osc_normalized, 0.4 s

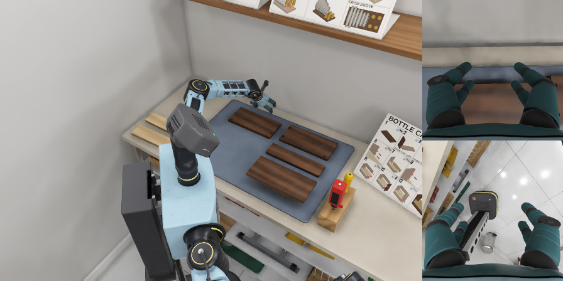R 401 -345 210, 0 21 -98, -1 -98 -21, 95, tips 19 -56 131, 19 56 131, -19 56 131, -19 -56 131. L 470 709 80, 40 38 -83, 69 -73 0, 70, tips 19 43 131, 19 -43 131, -19 -43 131, -19 43 131. Base. Camera 87 -698 1291, 4 71 -71, 99 -14 -8

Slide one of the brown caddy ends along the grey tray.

[0.000, 0.000, 0.000, 0.000, 0.000, 0.000, -0.71, 0.000, 0.000, 0.000, 0.000, 0.000, 0.000, 0.000, 0.000, 0.000, 0.000, 0.000, 0.000, -0.003, 0.066, -0.072, 0.012, -0.016, 0.019, -0.26, 0.000, 0.000, 0.000, 0.000, 0.000, 0.000, 0.000, 0.000, 0.000, 0.000, 0.000, 0.000, 0.000, 0.000, 0.000]
